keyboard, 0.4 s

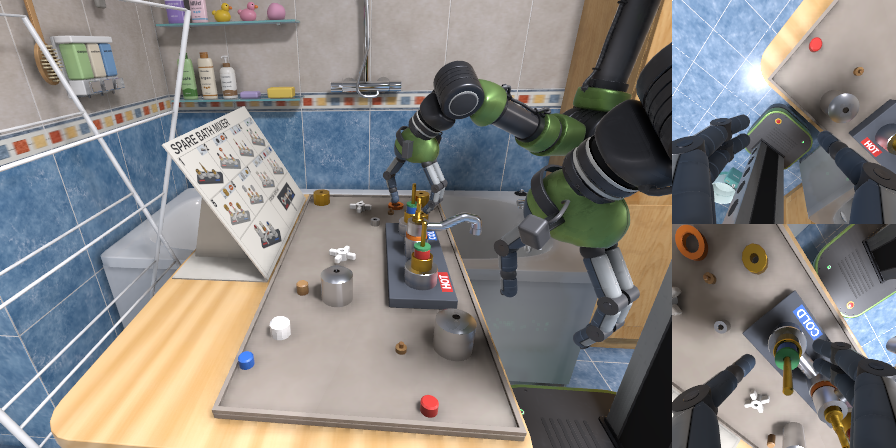R 152 300 739, -1 100 1, 79 1 -62, 63, tips 0 -40 146, 12 39 147, -12 39 147. L 224 263 334, 0 100 0, -53 0 85, 74, tips 0 46 145, 12 -45 146, -12 -45 147. Base. Camera 406, -1 43 90, 100 3 0

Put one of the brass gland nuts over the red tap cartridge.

R> a4 r59 w5 e1
